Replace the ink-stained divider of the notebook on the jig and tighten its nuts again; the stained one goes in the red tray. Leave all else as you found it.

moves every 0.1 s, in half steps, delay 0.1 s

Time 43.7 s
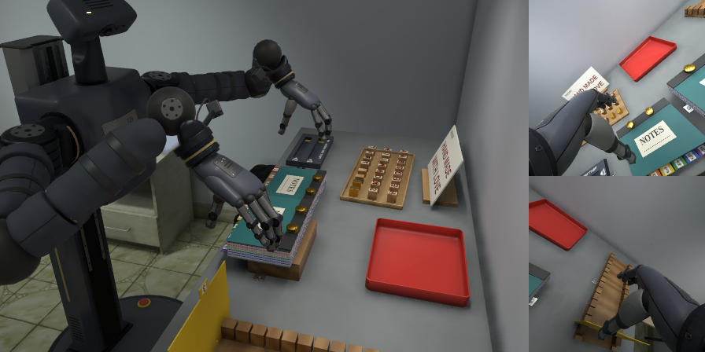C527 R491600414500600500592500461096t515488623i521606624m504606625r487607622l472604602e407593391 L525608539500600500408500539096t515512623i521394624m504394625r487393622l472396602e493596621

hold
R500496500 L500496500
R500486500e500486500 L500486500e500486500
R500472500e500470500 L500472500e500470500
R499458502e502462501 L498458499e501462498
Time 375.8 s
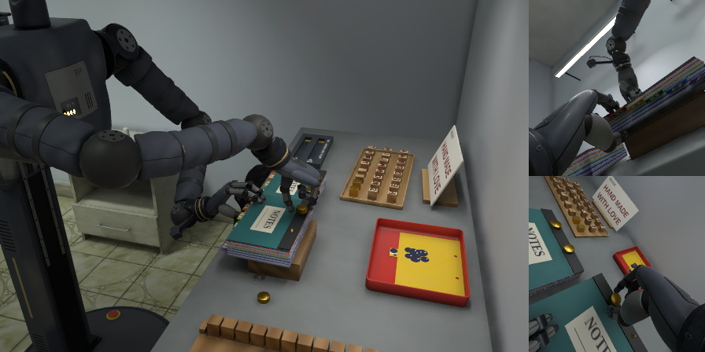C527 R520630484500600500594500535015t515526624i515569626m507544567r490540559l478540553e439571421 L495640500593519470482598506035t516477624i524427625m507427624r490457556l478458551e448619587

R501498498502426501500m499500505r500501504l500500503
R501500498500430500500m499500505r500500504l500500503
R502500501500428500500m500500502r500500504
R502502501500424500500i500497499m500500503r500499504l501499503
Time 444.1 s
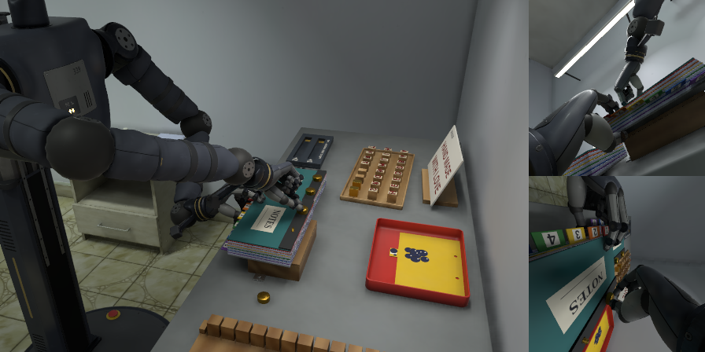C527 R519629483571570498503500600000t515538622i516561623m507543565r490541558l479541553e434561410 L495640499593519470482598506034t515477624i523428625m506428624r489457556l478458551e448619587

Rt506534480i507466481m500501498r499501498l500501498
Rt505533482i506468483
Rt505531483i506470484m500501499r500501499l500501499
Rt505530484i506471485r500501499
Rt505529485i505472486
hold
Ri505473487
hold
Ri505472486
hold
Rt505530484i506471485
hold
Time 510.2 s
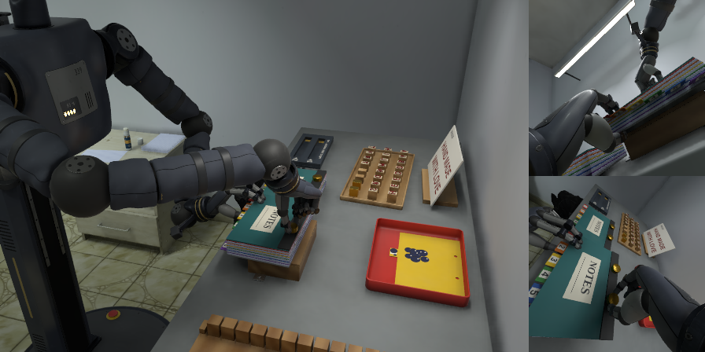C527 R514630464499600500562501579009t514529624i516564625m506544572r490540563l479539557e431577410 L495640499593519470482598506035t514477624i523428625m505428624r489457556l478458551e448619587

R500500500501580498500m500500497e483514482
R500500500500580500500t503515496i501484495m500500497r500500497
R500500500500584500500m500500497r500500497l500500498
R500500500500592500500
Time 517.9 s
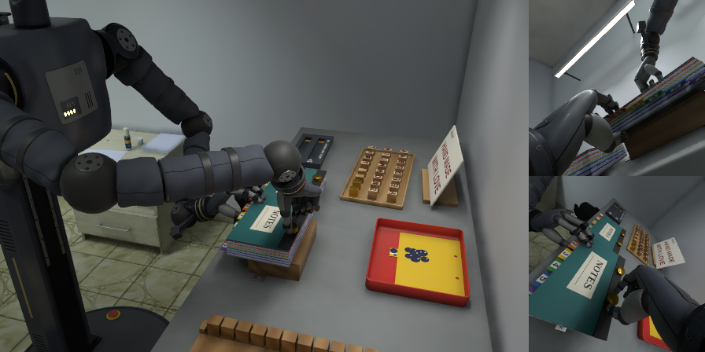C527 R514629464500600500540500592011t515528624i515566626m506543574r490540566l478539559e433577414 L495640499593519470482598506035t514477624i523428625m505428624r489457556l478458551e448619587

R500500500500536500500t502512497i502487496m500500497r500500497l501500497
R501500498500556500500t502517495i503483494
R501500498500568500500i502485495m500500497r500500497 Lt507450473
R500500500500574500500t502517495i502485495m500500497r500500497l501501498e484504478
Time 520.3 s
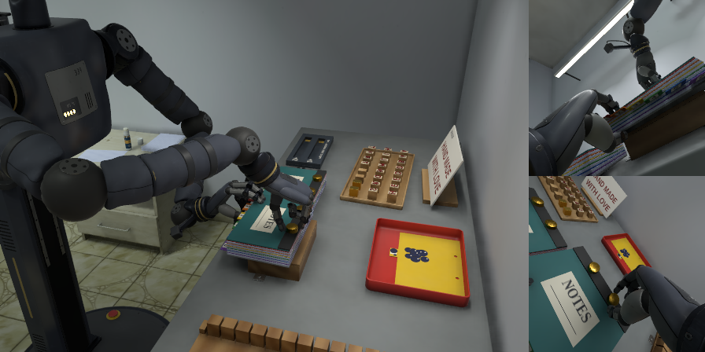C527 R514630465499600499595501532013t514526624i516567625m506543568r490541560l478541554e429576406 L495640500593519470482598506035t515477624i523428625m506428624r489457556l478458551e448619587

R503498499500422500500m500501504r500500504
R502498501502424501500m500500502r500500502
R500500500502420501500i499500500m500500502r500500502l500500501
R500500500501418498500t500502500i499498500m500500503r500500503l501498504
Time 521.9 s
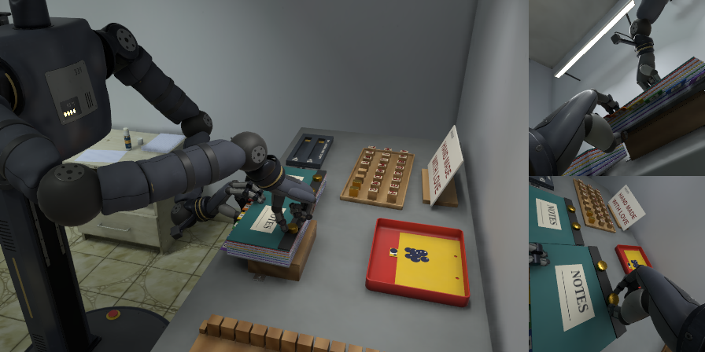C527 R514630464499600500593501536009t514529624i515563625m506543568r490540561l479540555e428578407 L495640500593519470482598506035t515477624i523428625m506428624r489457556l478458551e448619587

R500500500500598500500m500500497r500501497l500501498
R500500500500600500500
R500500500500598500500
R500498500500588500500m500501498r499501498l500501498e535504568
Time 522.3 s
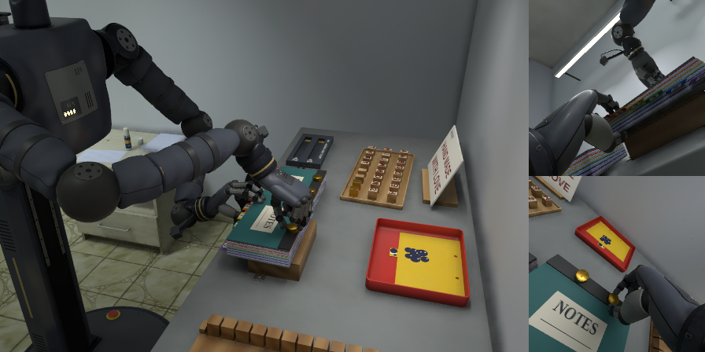C527 R514630464500600501591500459009t514529624i515563625m507543565r490541558l479541552e433582417 L495640500593519470482598506035t515477624i523428625m506428624r489457556l478458551e448619587

R500500500497574501500
R500500500497548501500
R500498500500522500500t504516495m500501499r500502499
hold
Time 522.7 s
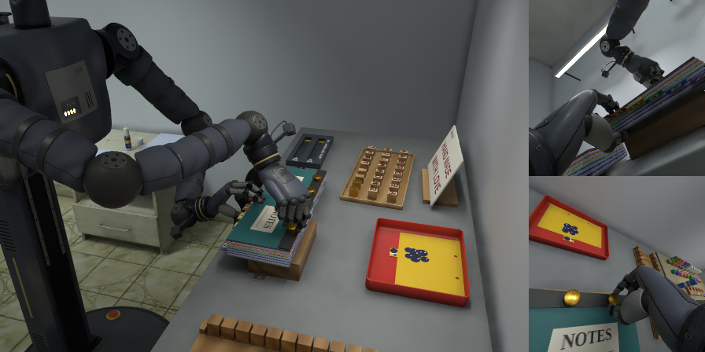C527 R514630464500600500570500429009t514529624i515563625m507544563r490542556l478541551e437582425 L495640500593519470482598506035t515478624i523428625m506428624r489457556l478458551e448619587

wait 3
Rt502512497i502489497
R500500500t501504499i501496499
Rt500499500i500501500
R500500500500490500500t500498500i500502500
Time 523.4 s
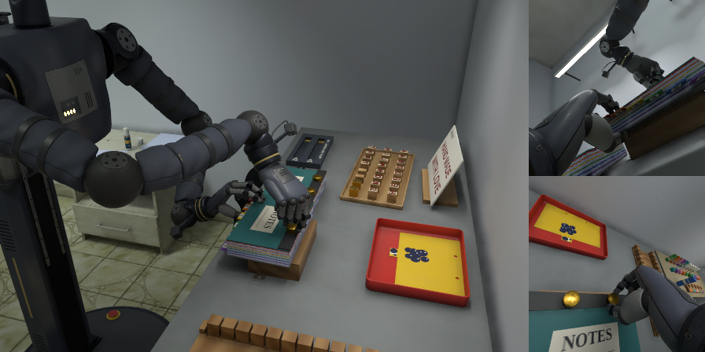C527 R514630464500600500570500428011t515529624i516564625m507545562r490543556l478541551e438582426 L495640500593519470482598506035t515478624i523428625m506428624r489457556l478458551e448619587

R500500500499452502500t500498500
R500500500499414502500e468490427
R499500497500394500500
R499500497500392500500
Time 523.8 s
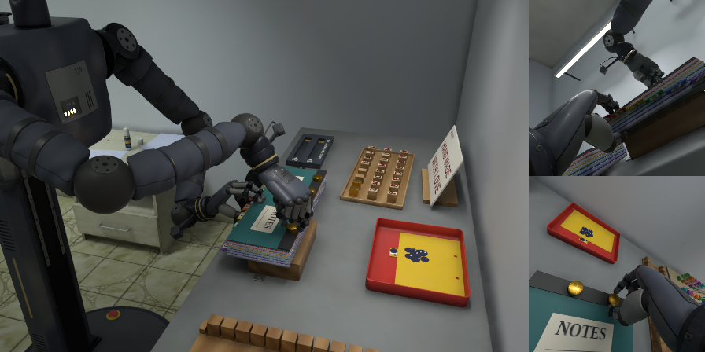C527 R514630465499600500593501464014t515527624i515566625m507545562r490543556l478541551e432581414 L495640500593519470482598506035t515477624i523428625m506428624r489457556l478458551e448619587

R499500497503400499500m500500501r500499501l500500501e471478445
R500500500503408499500
R501498498502416501500
R501498498502420501500
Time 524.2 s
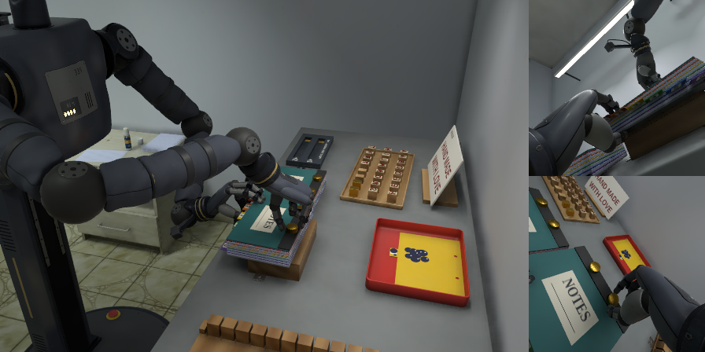C527 R514630465499600499596501527014t515526624i515566625m507545563r490542556l478541551e429577407 L495640500593519470482598506035t516477624i523428625m506428624r489457556l478458551e448619587

R501500498503420499500
R500502500501420498500 Lt507449473
R500500500500418500500i500501500m500499503r500499502l501499502
R500500500500436500500t500504500i500496500m500498511r500498509l501498508
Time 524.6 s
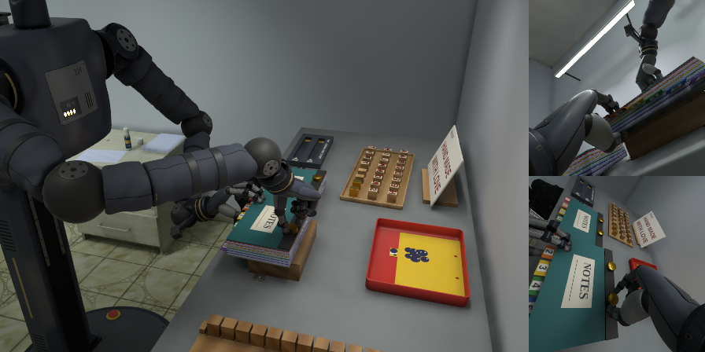C527 R514630464500600500565500576014t515526624i515566625m507545563r490542557l478541552e430578409 L495640500593519470482598506035t515477624i523428625m506428624r489457556l478458551e448619587

R499500502500468500500i500501500r500498509l501498508
hold
R501500498500502500500i500496499
R501500498500518500500t501509497i501489497m500501498r500501498l500500498
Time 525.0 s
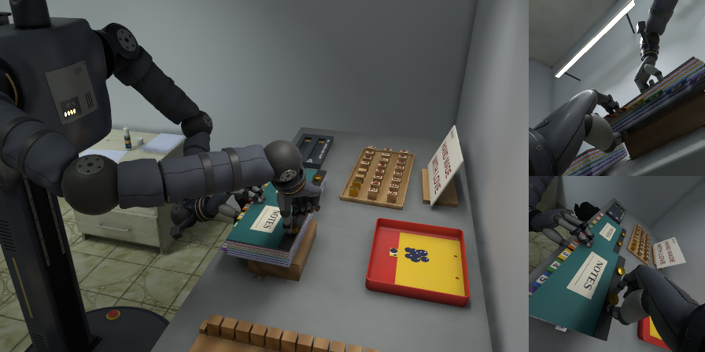C527 R514629464500600500540501592012t515528624i515567625m507543574r490540566l479539560e433579415 L495640500593519470482598506035t515478624i523428625m506428624r489457556l478458551e448619587

R500500500500538500500t501510497i501488497m500500497r500500497e482494469
R500500500500556500500t501511497m500500497l501500497
R500500500500570500500t501512497i501489497m500500497r500500497l501501497
R500500500501578498500m500500497r500500497e482504476
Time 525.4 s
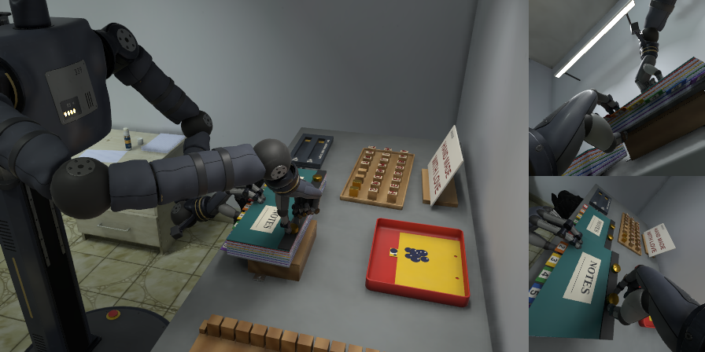C527 R514630464499600500561501579010t515529624i515564625m507543571r490540563l479539557e431578410 L495640500593519470482598506035t515478624i523428625m506428624r489457556l478458551e448619587

R500500500501578498500t502512497m500500497l500500498
R500500500500574500500t502514496i502487496m500500497r500500497l500500498
R501498498500562500500t502515496i502486496m500500497l500500498
R502498501500544500500m500500497r500501497l500501498
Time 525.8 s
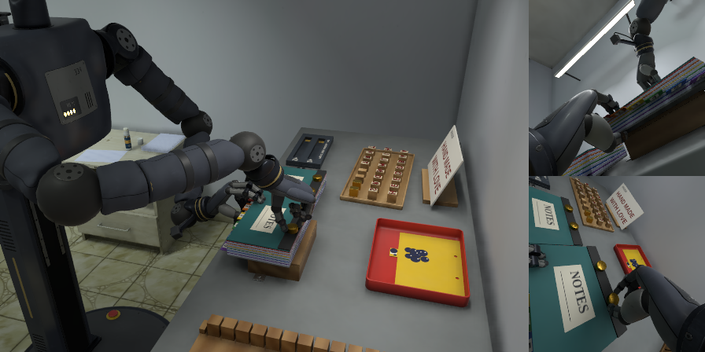C527 R514629464500600500596500529009t514530624i515564625m507544567r490540560l479540554e428578407 L495640500593519470482598506035t515478624i523428625m506428624r489457556l478458551e448619587

R502500501500522500500i502485496m500500497l500501498
R500500500500508500500t503515495l500501498
Rm500501498r499501499
Rl500501499
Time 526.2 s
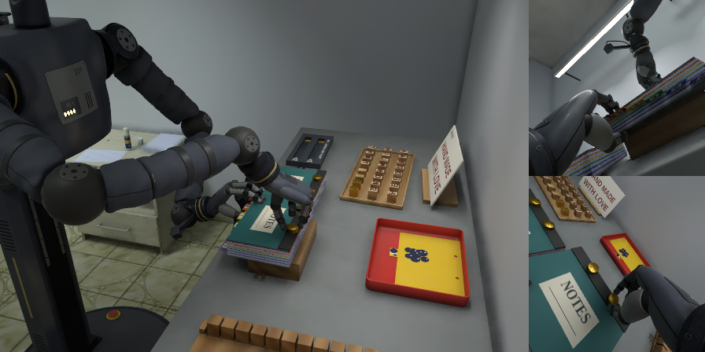C527 R514629464500600500599500514009t514530624i515564625m507544564r490541557l478541552e429579408 L495640500593519470482598506035t515478624i523428625m506428624r489457556l478458551e448619587

hold
Rt502515496r500501499
hold
hold
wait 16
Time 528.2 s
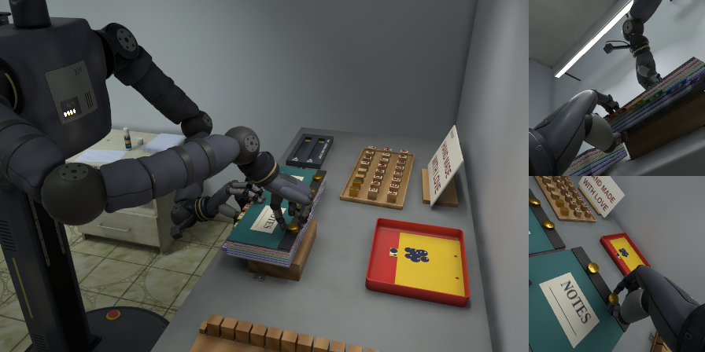C527 R514629464500600500599500514009t515530624i515564625m507545563r490542556l478542551e429579408 L495640500593519470482598506035t515478624i523428625m506428624r489457556l478458551e448619587

hold
hold
Rt501515496i503484495r500501499 Lt506449472
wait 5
Rt501514496i502486496 Lt507449473
Rt501506498i501494498
Rt500499500i500501500
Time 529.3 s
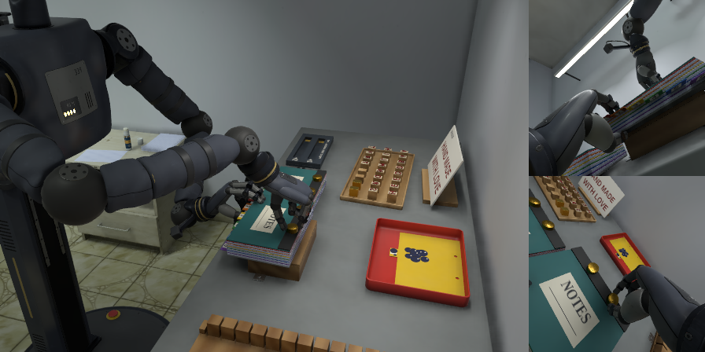C527 R514629464500600500599500514010t515530624i516564625m507545563r490543556l478542551e429579408 L495640500593519470482598506035t515478624i523428625m506428624r489457556l478458551e448619587

R500500500500492500500t500498500i500502500
R500500500500462500500t500497500i500503500
R501500498500432500500t500498500e496482486
R501500496500422500500
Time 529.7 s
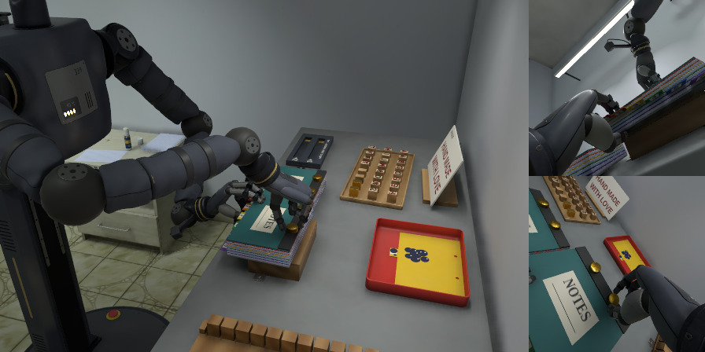C527 R514630465500600499595501533014t515527624i516567625m507545563r490543556l478542551e428577406 L495640500593519470482598506035t515478624i523428625m506428624r489457556l478458551e448619587

R501500498500422500500t500499500m500499505r500498504l501498502
R500500500502422501500i499500500m500500506l500499503
R500500500502418501500m499500506r500498507l501498506
R500500500500430500500t500504500i499496500m499500507r500499508l501499507
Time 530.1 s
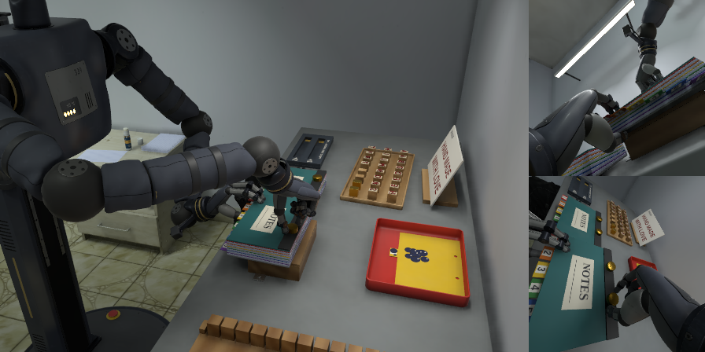C527 R514629464499600499567501574015t515526624i516568625m507544567r490541558l478540553e430577409 L495640500593519470482598506035t515478624i523428625m506428624r489457556l478458551e448619587

R499500502501462498500
R500500500i500495500
R501500498500500500500t500501500i500498500l500500501
R501500498500512500500t501508498i501492498m500500499r500500498l500500499
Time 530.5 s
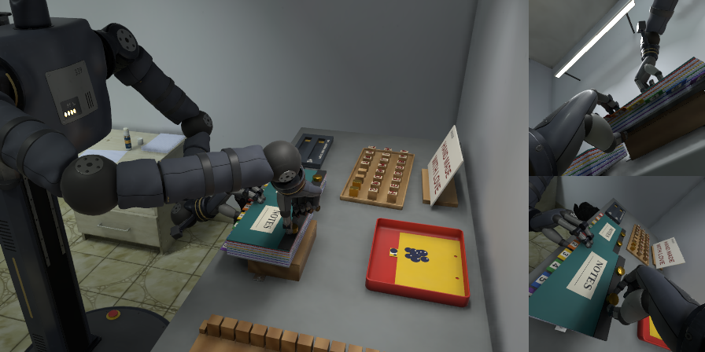C527 R514630465500600500540500592012t515528624i515566626m506544573r490540566l479539559e433578414 L495640500593519470482598506035t515478624i523428625m506428624r489457556l478458551e448619587

R500500500500534500500t502514496i503486495m500500497r500500497l500500497 Lm499522492
R500500500498552499500t502517495i503483494e480490464 Lt506450473
R499500497500566500500t502517495m500500497r500500497l501500497
R500500500500568500500t502512497i500489497m500500497r500500497l501501498
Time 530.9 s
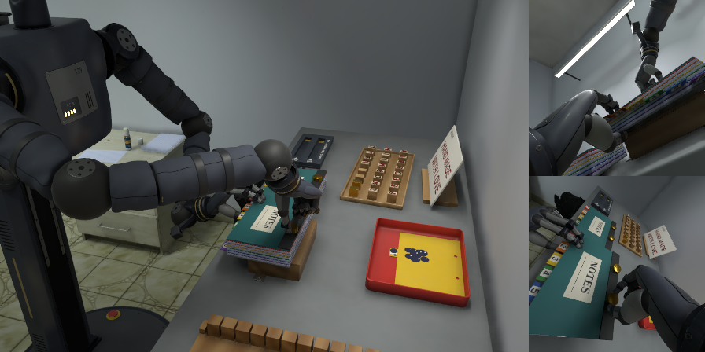C527 R514630464500600499564501577009t514529624i516564625m506544571r490540563l479539557e430577408 L495640500593519470482598506034t515477624i523428625m506428624r489457556l478458551e448619587

R500500500500564500500i501489497m500500497l501501498 Lm499522491
R500498500502550501500t505512497m500500497r500500497l500500498
R500498500503526499500m500500497l500500498
Rt506513496i501488496m500500497r500501497l500500498
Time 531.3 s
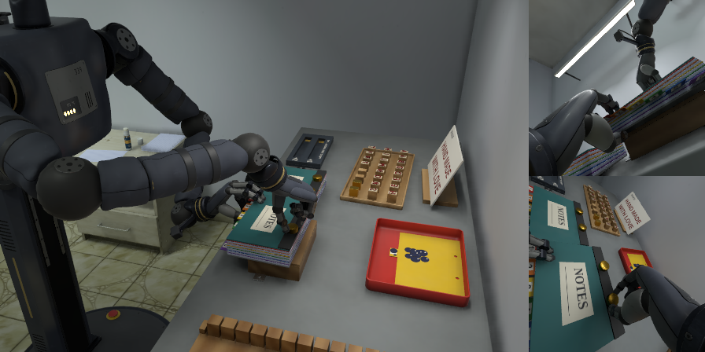C527 R514629464500600500588500547009t512529624i516564625m506544568r490540561l479540555e428575406 L495640500593519470482598506034t515477624i523428625m506428624r489457556l478458551e448619587

Rt506515496i501486496m500500497r500501497l500501498
Rt507517495i502484495m500500497
Rm500501498r499501498l500501498
hold
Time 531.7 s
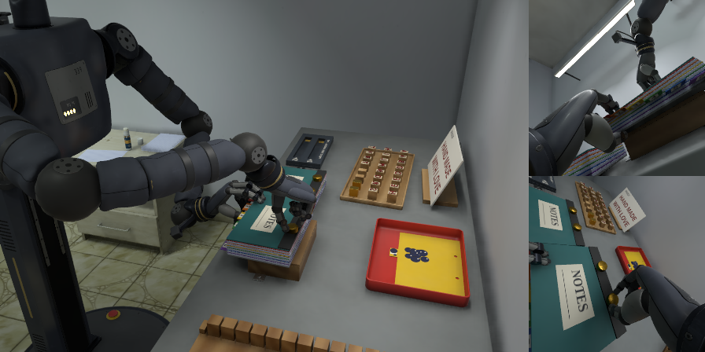C527 R514629465500600500590500544009t512530624i515564625m506544564r490541557l479541552e428575406 L495640500593519470482598506034t515477624i523428625m506428624r489457556l478458551e448619587

hold
Rr500502499
hold
hold
Rt508517495
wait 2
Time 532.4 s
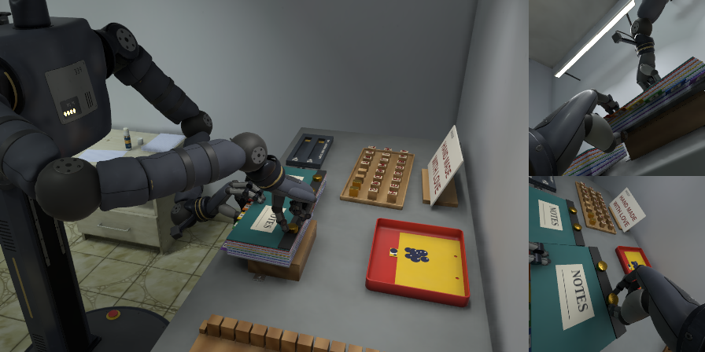C527 R514629464500600500590500544009t513529624i516563625m506545563r490543556l478541551e428575406 L495640500593519470482598506034t515477624i523428625m506428624r489457556l478458551e448619587

hold
hold
Rt506514496i501487496
R500500500499498502500t502506499i500495499
R500498500499496502500t500499500i500501500
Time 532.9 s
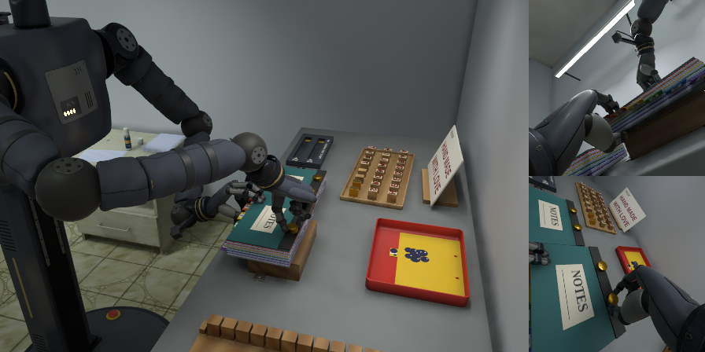C527 R514629465500600500589500545010t514529624i516564625m506545563r490543556l478541551e428575406 L495640500593519470482598506035t515477624i523428625m506428624r489457556l478458551e448619587

R500496500497492497500e499490496
R497496501486484485500t500498500i500501500
R495496503473474473500t500501500i500499500
R492498506463466463500t500497500i500503500
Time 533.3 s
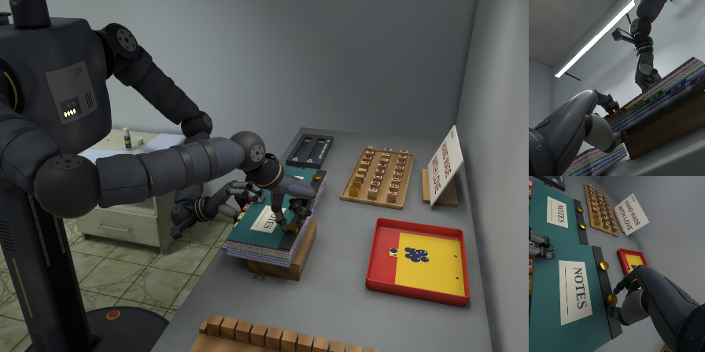C527 R514629465507599493585498553013t513527624i516565625m506545563r490543556l478541551e428574405 L495640500593519470482598506035t515478624i523428625m506428624r489457556l478458551e448619587

R490498505456460459500i500504500m500499502r500499502l500499501
R490498505455458457500t501494500i500506500m500499506r500498504l500499503
R490498505457458457500t501497500m500498507r500497505l501498507
R491502501464454461500t501497500i499503500m500499507r500498506
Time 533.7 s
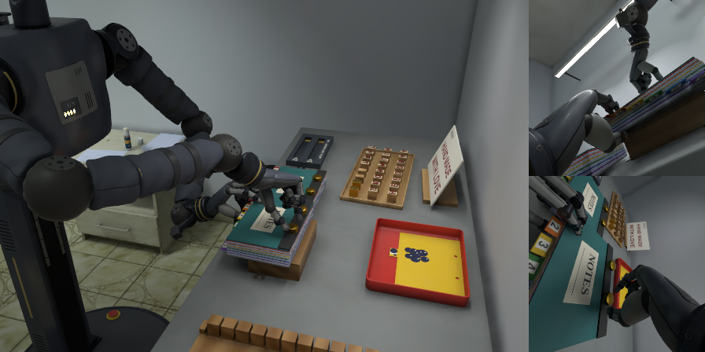C527 R513628465542586470564495577018t514523624i516570625m506544567r490542558l478540553e426573402 L495640500593519470482598506035t515477624i523428625m506428624r489457556l478458551e448619587

R494502498473448471500m500500505r500500504l500500503e482482476
R495504496484448483500m500501504r500501504l500500502
R497504497495450494500r500500502l500500502
R497506497500452500500r500500502
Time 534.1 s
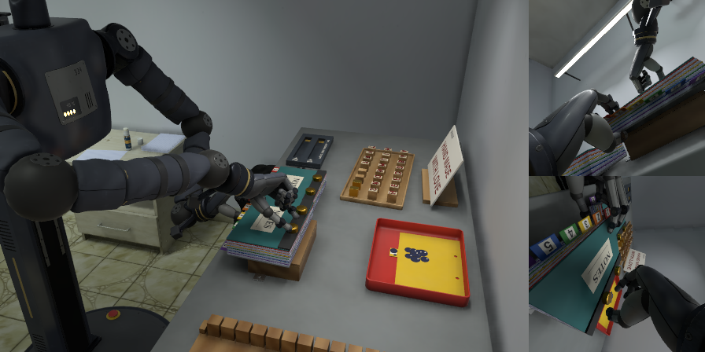C527 R513628465568571481526501597021t514522624i515572625m506543573r490541564l478539558e423566397 L495640499593519470482598506034t515477624i523428625m506428624r489457556l478458551e448619587

R501506496502460501500
R502510492502470501500r500500501e547376563
R505510491500484500500e529428547 Lt507450473
R499512496e510486516
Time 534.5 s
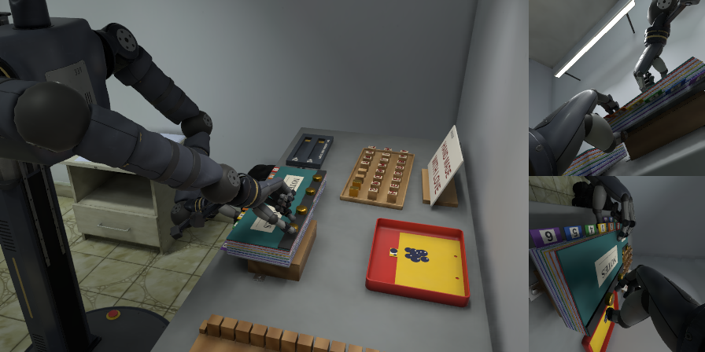C527 R513630465571570498503500600021t514522624i515572625m506544574r490541566l479539559e430544406 L495640500593519470482598506034t515477624i523428625m506428624r489457556l478458551e448619587

R499510497
hold
hold
Rt501504500i500495500
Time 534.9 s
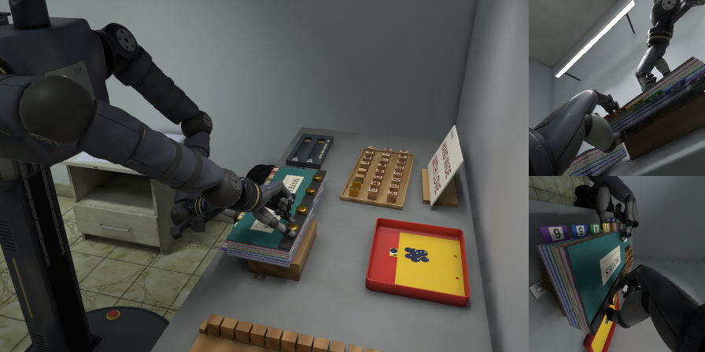C527 R513631464571570498503500600021t514522624i515572625m506544574r490541566l479539559e430545406 L495640500593519470482598506034t515477624i523428625m506428624r489457556l478458551e448619587

R498500499t501511500i501488500
R499500496t502514497i502485496m500500499r500500499l500500499
Rt503533488i505468487m500500497r500500497l500500497
Rt506543477i509458475l501500497
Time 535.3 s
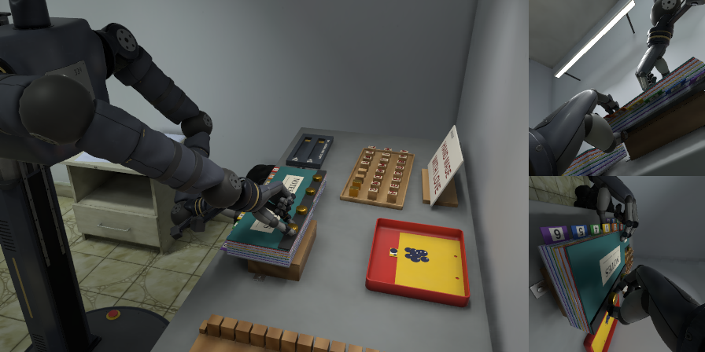C527 R513631464571571498503500600009t515530623i516564625m506544573r490541565l478539558e430545406 L495640500593519470482598506035t515477624i523428625m506428624r489457556l478458551e448619587

Rm500500497r500500497
Rt506542477i508458475m500500497r500500497l501501498
Rt506542477i509457474m500500497l501501498
Rt507545472i510453469m500500497r500500497l500500498
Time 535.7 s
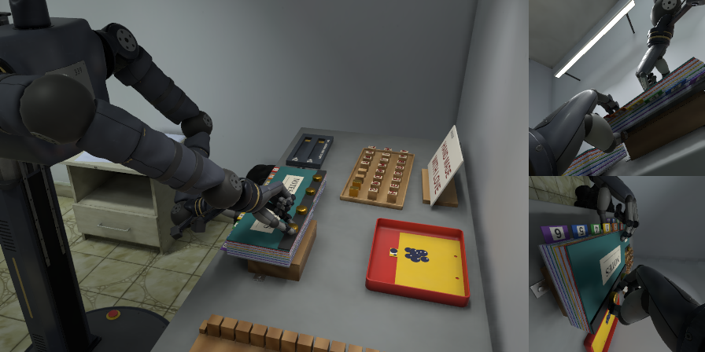C527 R513631464571571498503500600007t515532623i515565625m506544569r490541561l479540555e430545406 L495640500593519470482598506035t515478624i523428625m506428624r489457556l478458551e448619587

Ri511453469m500500497r500500497l500500498
Rm500500497l500500498
Rt508543474i511451468m500500497r500501497l500501498
hold
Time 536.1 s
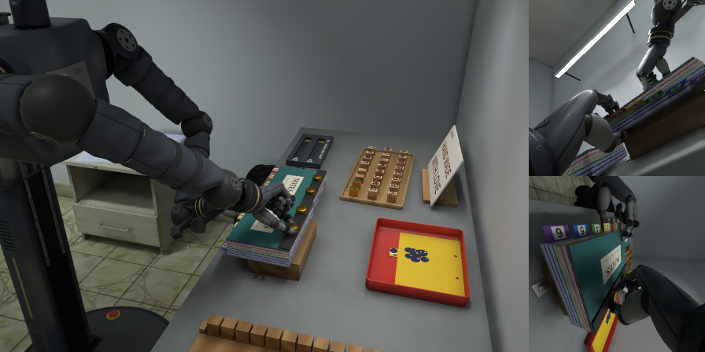C527 R513631464571571498503500600006t514534622i515567624m507544566r490540558l479540553e430545406 L495640500593519470482598506035t515477624i523428625m506428624r489457556l478458551e448619587

Rm500501498l500501499
hold
Rr499501499l500501499
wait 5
R499498502500504500500
R499500502500510500500
